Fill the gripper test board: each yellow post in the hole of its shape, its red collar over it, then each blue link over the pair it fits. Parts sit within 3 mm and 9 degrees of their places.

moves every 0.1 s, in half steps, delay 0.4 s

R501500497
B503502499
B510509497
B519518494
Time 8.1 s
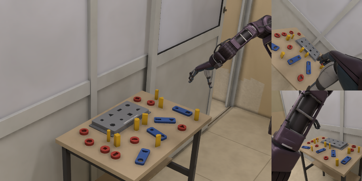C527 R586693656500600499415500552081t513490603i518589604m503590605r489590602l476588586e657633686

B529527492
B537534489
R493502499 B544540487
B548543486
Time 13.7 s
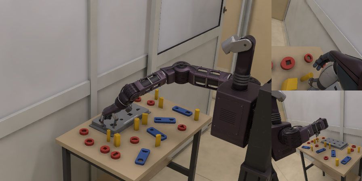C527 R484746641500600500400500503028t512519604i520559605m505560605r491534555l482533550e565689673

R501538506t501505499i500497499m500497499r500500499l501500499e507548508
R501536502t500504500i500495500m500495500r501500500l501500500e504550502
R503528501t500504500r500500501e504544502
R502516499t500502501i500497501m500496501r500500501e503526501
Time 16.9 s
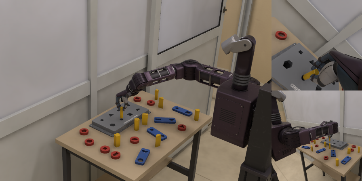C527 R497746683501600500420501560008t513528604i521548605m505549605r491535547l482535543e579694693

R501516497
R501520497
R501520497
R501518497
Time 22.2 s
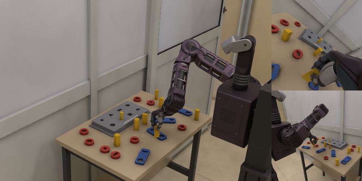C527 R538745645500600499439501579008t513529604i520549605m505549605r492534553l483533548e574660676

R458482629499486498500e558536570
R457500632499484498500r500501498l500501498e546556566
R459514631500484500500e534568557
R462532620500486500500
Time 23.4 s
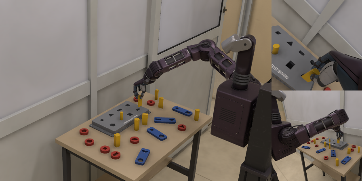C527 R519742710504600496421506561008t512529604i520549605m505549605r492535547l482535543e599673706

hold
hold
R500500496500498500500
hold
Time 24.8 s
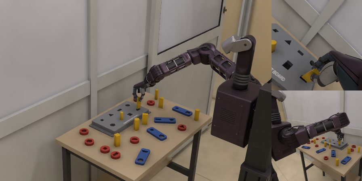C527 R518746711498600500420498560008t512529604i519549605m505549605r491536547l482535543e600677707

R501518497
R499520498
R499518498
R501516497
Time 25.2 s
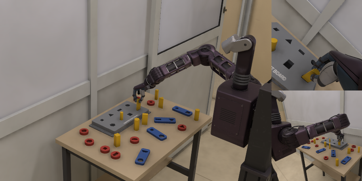C527 R518748711497600501420498559008t512529604i519549605m505549605r491536547l482535543e600679708

R501510497
hold
hold
hold
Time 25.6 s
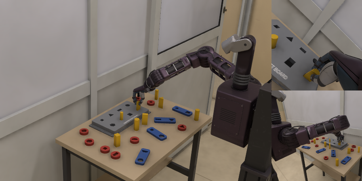C527 R518752711497600500420498559008t512529604i519549605m505549605r491536547l482535543e599681708

R501498497t500506499i499496499m500497499
R501496497t501500500i500499500m500499500
R501494497t500498500i500502500m500502500
R501488497t500496500i500504500m500504500
R501468497t500496500i500505500m500505500
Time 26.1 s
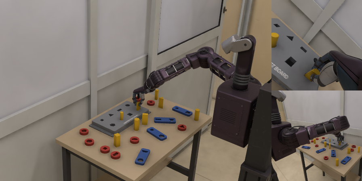C527 R518753711497600500420498559008t512528604i519549605m505549605r491536547l482535543e599682708

R505448501500498500500t500499500i500502500m500502500r500500501l500500501
R532442518500484500500t500491500i500510500m500511500r500498503l501498502e547462516
R564452537501466497500i500510500r501497504l501498504
R594474553501450497500r500500504l500499503
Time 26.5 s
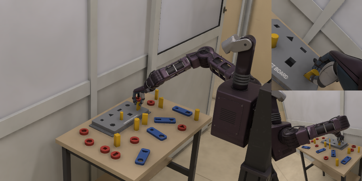C527 R518752711497600501420498559014t512525604i519552605m505552605r491536547l482535543e599681708

R609492563500442496500m501503500r500500503l500500502e627520541
R610506565498440497500r500500504l500500501
R603512560499444498500r500499503l500500501
R584514548500454500500r500500502l500500501
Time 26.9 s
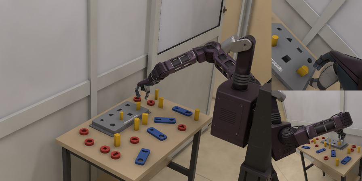C527 R528742717498600501410498544034t512516604i519563605m505563605r492534551l482533546e613675712

R563516535502466499500r500500501l500500501
R535512519501480497500t501500500l501500501
Rl501500501
R502500499l500500501
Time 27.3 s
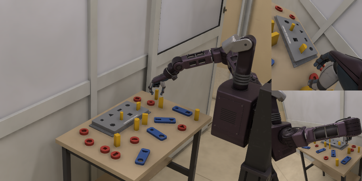C527 R545743727499600500401499514036t512515604i519564605m506564605r492534555l482533548e629680717

Rl500500501
Rl500500501
hold
hold
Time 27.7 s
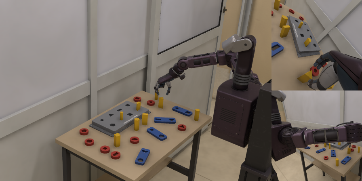C527 R551745731500600500400500502036t513515604i519564605m506564605r492534555l482533549e637684717

hold
R502500499
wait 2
R499498498
hold
R498506497
R495522496
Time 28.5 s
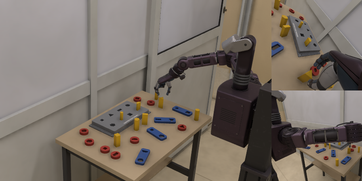C527 R551746731500600500400500502036t513515604i519564605m506564605r492534555l482533550e637684717

R492534495500498500500t500503500i500498500m500498500
R493540497t500508499i500496499m500496499r500500499l500500499
R496532498t500504500i501495500m500495500r500499500l501500500
R501524497t500503500i501496500m500495500r500500501
R501512497t500502501i500496501m500496501r500500501l500500501
Ri500495500m500495500
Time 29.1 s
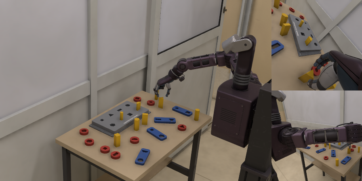C527 R551749731500600500400500502035t513516604i519563605m506563605r492534555l482533550e635686717

R501500497t500503500i500494500m500495500
Rt500505500i500494500m500494500
Ri500494500m500495500
Rt500504500i500494500m500495500
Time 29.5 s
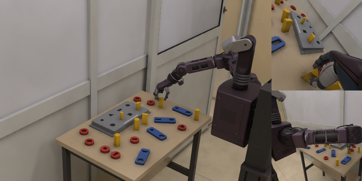C527 R550754731500600500400500501024t513521604i520558605m506557605r492534556l482533550e634688717

Rt500499500i500499500m500494500
R498494497m500494499
R494474494500502500500m500493499e497482499
R484450489501506502500t500507499i499496499m499497499r500500499
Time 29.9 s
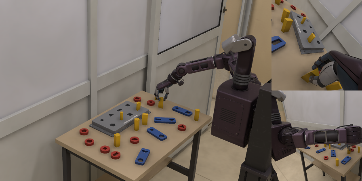C527 R550754731500600500400500501014t513524605i520551606m506551606r492534556l482533550e634688717

R456430473501512502500t500514497i499493498m499497498r500500498l501500498
R428424457502518499500t501519494i498491497m499495496r500500497
R405420445502524499500t501516495m500493496l501500498
R397424440502528499500t501511497i499493498m500493497r500500498l500500498e408438473
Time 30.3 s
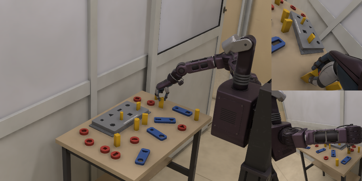C527 R550753731500600500400500502014t513522605i520550606m506547606r492534556l482533550e634687717

R391440437500530500500t501511497m500494497r500500498l500500498e395446464
R386458433500532500500r500500498l500500498e385460454
R382480430500532500500r500500498l500500498e379476444
R379496430501532502500t501513496i498493497m499493497r500500498e374490433
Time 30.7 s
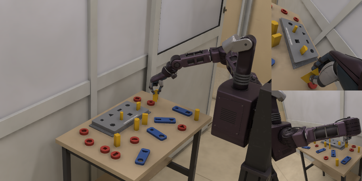C527 R536738723500600501401500514010t513526605i520549606m505548606r492534553l483533548e621676715

R380516431501532502500t501515495i497492497r500500498l500501498
R383532432501532502500t501516495m500492496r500500498
R389544434501530502500r500501498l500501498
R397548440501528502500i498491497
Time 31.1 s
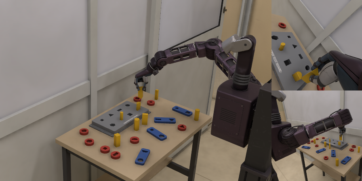C527 R517731713501600500405501531010t513525605i521548606m505548606r492533551l482533546e604671708

R418546451501522502500l500501499
R442538465501516502500e443566427
R470524481r499501499e468548458
R490512494500504500500e485524479
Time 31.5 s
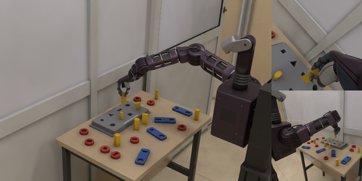C527 R495736701501600500413501550009t513526604i520548606m505547606r492534549l482534544e581675693

R500504500t501514496i498493497m499493497e497508495
Rt501511497i498494498m499494497r500501499
hold
Rr500501500
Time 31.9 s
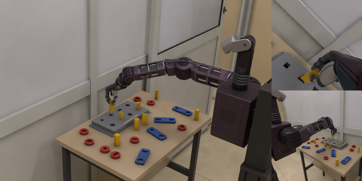C527 R483743694501600500419501559009t513526604i520548606m506547606r492535548l482535543e569687679

R502502499504500502500
R503508498510498506500
R504514495511498507500
R502514496
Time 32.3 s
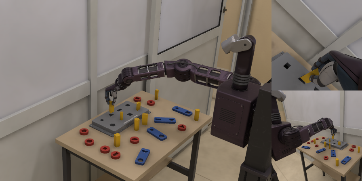C527 R483743694501600500420501560010t513526605i520549606m505547606r491536547l482535543e568688678

R501512497
R501510497
R501510497
R501512497
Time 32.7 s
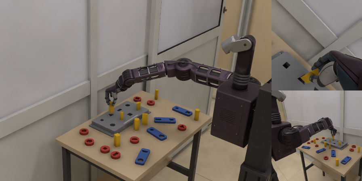C527 R483745694498600504419496559010t513526605i520549606m505547606r491536547l482535543e569687680

R502516499t499511496i499493497
R501520497
R501522497
R501518497
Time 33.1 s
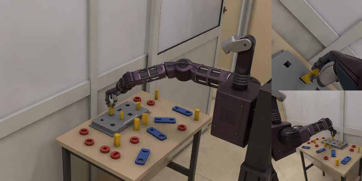C527 R483747694497600505419495559010t513526605i520549606m505547606r491536547l482535543e569688680

R501512497t502511497
R502506499e502518503
Re500518504
R502500499
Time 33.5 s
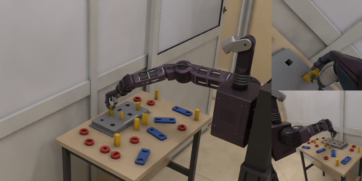C527 R483751694497600505419495559009t512525604i520548605m505547606r491536547l482535543e569691679

hold
hold
R501498497t500509498i499496499m500496498
R501496497t500503500i500498500m500499500
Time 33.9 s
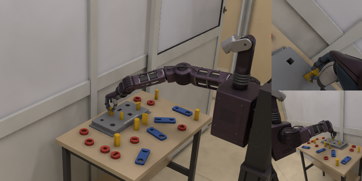C527 R483753694497600505419495559009t513525604i520548605m505547605r491536547l482535543e569694680

Rt500499500i500501500m500501500
Rt500497500i500503500m500503500
Rt500495499i500505499m500505499
Rt500490500i500514499m500515499r500498502l500499503
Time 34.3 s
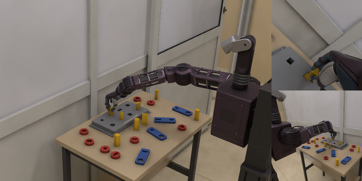C527 R483753694497600505419495559010t513525604i520548605m505547605r491536547l482535543e569694680

R502496499t500493500i499512499r500498505
R502490499t500497500i499507500m501508500r500499504l501498505
R502468499t500501500r500500502l500500503
R508446493t500499500i500501500m500501500r500500502l500500502
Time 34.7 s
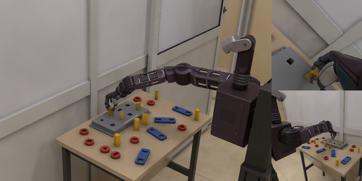C527 R483752694497600505419495559016t513522604i521551605m504550605r491536547l482535543e569694680

R536442474499502498500i500501500m500501500l500500501
R569454452r500500502l500500501e544428555
R600476434496506498500r500500502e554430559
R614490425495506496500l501500501e551444551
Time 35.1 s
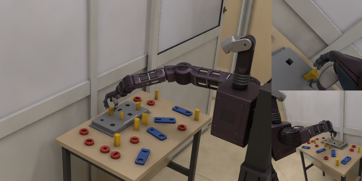C527 R483751694497600505419495559033t513516604i520562605m505563605r491534551l482533547e570692680

R615504423493508497500r500500502e544460539
R606512428495506496500
R587518439495504496500l500499501
R564520455
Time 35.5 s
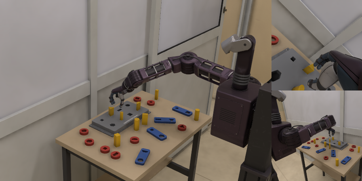C527 R493742687497600504420495560035t512515604i520563605m505563605r491534554l481534549e576680689

R536516474498502497500
R516510488499502498500
hold
hold
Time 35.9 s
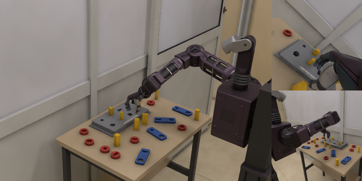C527 R513743674499600501423498563036t512515604i520563605m505563605r492534555l482533550e583675695

hold
R498514497
R495528496499498498500t500501500
R495540496t500506500i500498500m500498500r500500499l500500499
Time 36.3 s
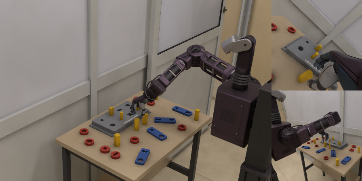C527 R517746671500600500423500564036t512515604i520563605m505563605r492534556l482533550e584676696

R498538497t500505500i500496500m500496500r500499500l501500500
R501528497t500504500m500496500
R501518497t500504500i500496500m500496500e496506498
Ri500496500m500496500
R501502497t500504500i500496500m500496500r500501500
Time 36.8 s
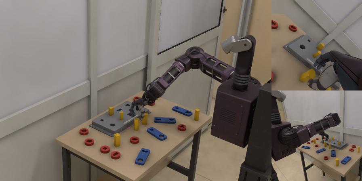C527 R517750670501600500423501564034t513517604i520563605m505563605r492534555l482533550e583679696

Rt500504500i500496500m500496500
Rt500501500i500501500m500499500
Rt501506498i499498499m500498499r500500499l500500499
R499484498t501512497i499495499m500495498r500500497l500500498
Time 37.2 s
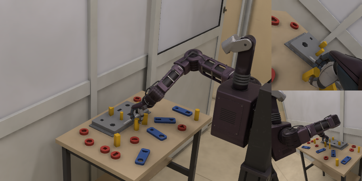C527 R516754670501600500423501563023t513522604i520558605m505558605r492533556l483533550e582681695

R493458497t501514495i499493498m500494497
R470436497t501513496l501500498
R436434494500498500500t501513496i499492498m500493497r500500498l501500498
R400448492500496500500m500493498r500500498
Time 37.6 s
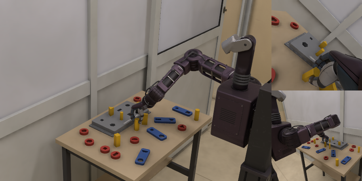C527 R517754670500600500423501563022t513523605i520557605m505557605r492534555l483533550e582681695

R377474489500494500500r500500498l500500498e439512429
R381496492500494500500
R403510493501494502500i499493498m499493498r500500498l500500498e447550434
R439512495e468550458
